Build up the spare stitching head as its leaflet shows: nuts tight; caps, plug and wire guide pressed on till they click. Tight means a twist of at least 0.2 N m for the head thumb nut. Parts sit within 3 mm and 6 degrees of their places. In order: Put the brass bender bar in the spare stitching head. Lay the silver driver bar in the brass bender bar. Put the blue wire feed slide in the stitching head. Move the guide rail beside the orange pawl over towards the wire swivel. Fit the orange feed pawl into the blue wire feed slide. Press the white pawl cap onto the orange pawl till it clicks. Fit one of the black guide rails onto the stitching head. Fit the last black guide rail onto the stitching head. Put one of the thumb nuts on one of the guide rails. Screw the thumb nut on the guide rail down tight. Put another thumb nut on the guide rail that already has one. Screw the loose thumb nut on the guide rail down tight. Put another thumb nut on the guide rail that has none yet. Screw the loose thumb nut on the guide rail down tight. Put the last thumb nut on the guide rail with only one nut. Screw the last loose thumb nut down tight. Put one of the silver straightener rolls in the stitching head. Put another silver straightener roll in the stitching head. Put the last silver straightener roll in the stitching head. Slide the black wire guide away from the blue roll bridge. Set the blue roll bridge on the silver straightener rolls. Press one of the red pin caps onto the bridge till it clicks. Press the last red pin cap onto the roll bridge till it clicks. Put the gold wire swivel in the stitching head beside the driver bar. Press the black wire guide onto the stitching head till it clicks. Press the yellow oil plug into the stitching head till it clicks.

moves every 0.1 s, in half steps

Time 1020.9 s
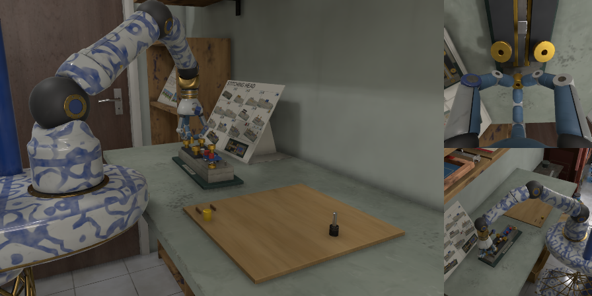C514 R474565564500600499401500515014t500484631i513507632m487507632e459470491

R490512497
R494510499497500500500
R499508498
R500512500
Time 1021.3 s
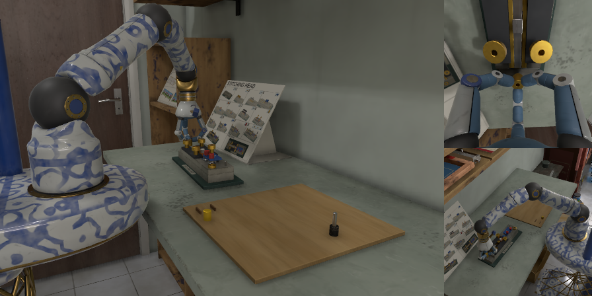C514 R473568564500600497401501515014t500484631i513507632m487507632e459471492

R499516498
R500510500
hold
hold
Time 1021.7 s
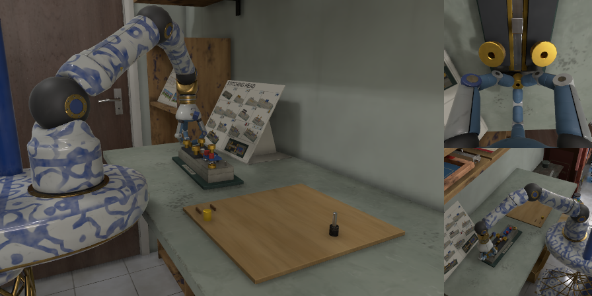C514 R473570564500600496401501515014t500484631i513507632m487507632e459472493

hold
R500502500
R500504500t500503498i493497495m506497496
R500506500t500501500i498499499m502499499
R499506498t500499500i501500500m499500500
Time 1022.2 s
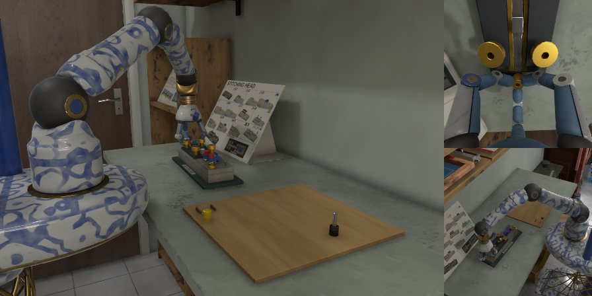C514 R473571564500600497401501515015t500484632i513507632m487507632e459473493

Rt500499500i501501500m499501500
Rt500498500i502501500m498501500
Rt500498500m498501500
Rt500496500i503502500m497502500
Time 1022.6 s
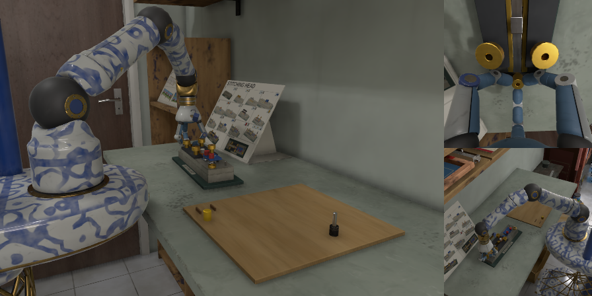C514 R473571564500600497401501515020t500481632i516508632m485508632e459473493

Rt500498500i503502500m497502500
Rt500498500
Ri501502500
Rm499501500
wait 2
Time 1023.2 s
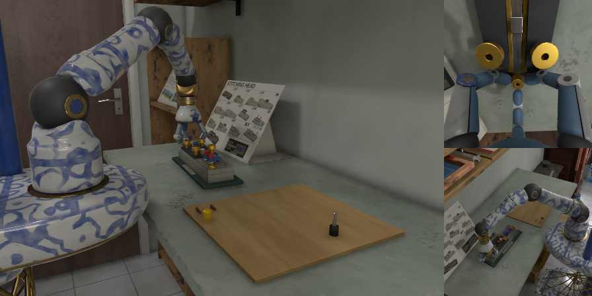C514 R473571564500600497401501515026t500479632i518511632m482510632e459473493

R502480499
R503456498t500498500i502501500m499501500
R508432487500506500500
R516422471500514500500m499501500
